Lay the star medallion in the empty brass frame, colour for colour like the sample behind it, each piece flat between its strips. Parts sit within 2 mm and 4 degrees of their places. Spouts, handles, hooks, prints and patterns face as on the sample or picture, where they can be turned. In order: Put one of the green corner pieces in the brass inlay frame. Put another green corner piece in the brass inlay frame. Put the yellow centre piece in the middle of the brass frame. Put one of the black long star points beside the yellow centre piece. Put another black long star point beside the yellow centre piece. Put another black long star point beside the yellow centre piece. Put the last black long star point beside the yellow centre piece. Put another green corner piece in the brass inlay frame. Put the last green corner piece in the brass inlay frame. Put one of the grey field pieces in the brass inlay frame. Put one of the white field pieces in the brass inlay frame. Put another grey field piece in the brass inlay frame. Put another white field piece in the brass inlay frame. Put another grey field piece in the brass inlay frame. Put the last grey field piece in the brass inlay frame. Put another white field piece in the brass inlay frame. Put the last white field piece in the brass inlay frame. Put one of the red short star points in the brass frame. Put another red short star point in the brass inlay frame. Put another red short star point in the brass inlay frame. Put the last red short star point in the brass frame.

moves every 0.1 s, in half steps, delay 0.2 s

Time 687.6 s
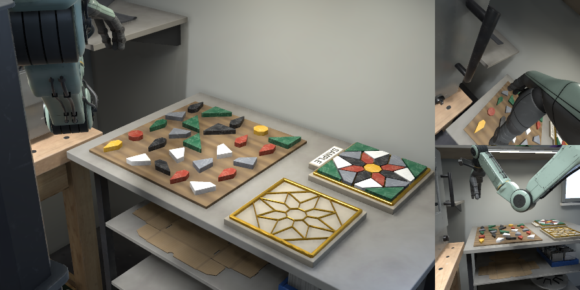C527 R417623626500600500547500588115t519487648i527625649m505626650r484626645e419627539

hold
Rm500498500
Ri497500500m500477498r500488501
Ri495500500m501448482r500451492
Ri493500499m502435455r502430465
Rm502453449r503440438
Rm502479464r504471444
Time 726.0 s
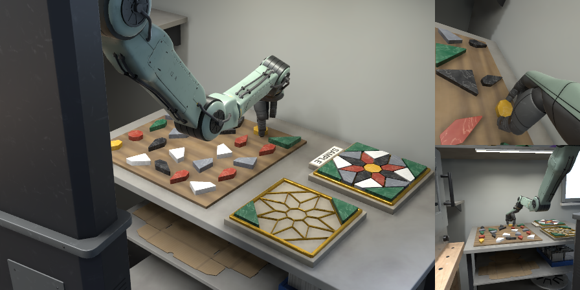C527 R534693655500600500500500600025t519525649i520586650m508552589r486549580e490637554

Rm500500496r500500496
Rt500511498i501490498m500500496r500500497
Rm500500496r500500497
R500498500m500500496r500501497
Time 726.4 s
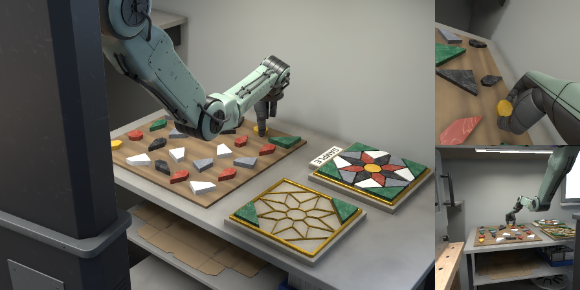C527 R534693655500600500500500600023t520526648i520585650m508552585r486549575e490637554

R500486500m500500496r500501497
R500470500
R501456494500502500500m500500496r500501497
R501446484500506500500
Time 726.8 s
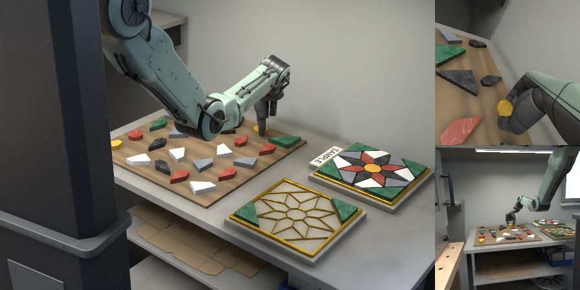C527 R534691655500600500500500600023t519527648i520585650m508552580r486550571e490637554

R503450464500514500500
R507460442500522500500t501511498m500502499r500501498
R509476418500528500500
R512488405500534500500
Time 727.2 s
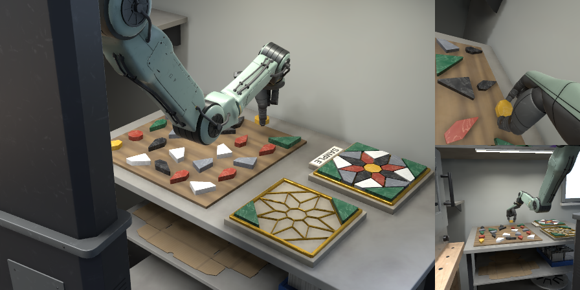C527 R535680647500600501510499599023t519527648i520585650m508553576r486551569e487642548

R513496399498538502500
R513500399498538502500
R513502397498538500500
R511504396498538500500
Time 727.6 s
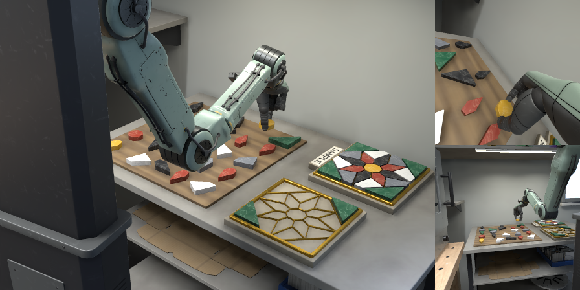C527 R538678626500600501537499593024t519527648i520585650m508554576r486551567e480651533

R511502396498538502500
R513502399498536502500
R513502399498536500500
R513502397498538500500
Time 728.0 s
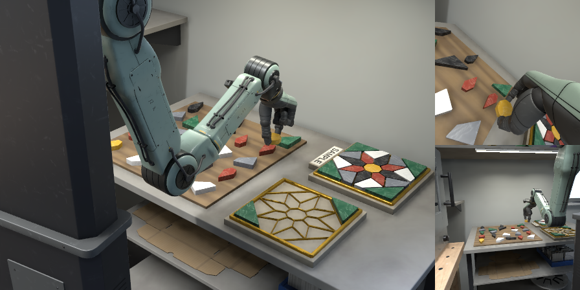C527 R540678606500600501559499581024t519527648i520585650m508554576r486551567e471657520

R513502399498538500500
R513502399498538500500
R513504397498538502500
R513506397498538502500
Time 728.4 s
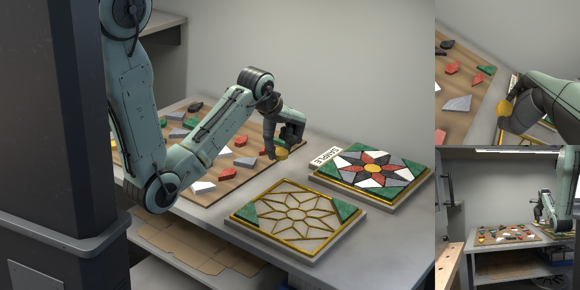C527 R543678584500600501579499561024t519527648i520585650m508554576r486551567e462659509

R513512399498538500500
R513518399498536500500
R512520405496534499500
R510522412496532499500
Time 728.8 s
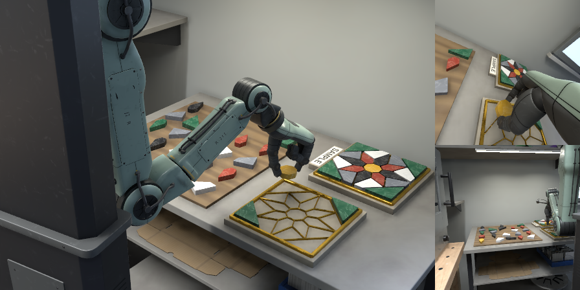C527 R546680558500600502594500533024t519527648i520585650m508554576r486551567e454660501

R509522429498528500500
R506518444498522500500
R505514464498514500500
R502510480498508500500
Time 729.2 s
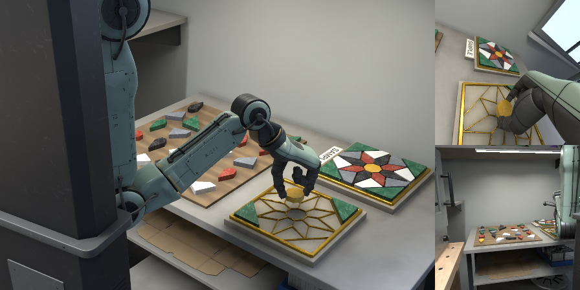C527 R548684544500600501599500514024t519527648i520585650m508554576r486551567e447660498

R502504490
hold
R500500500
hold
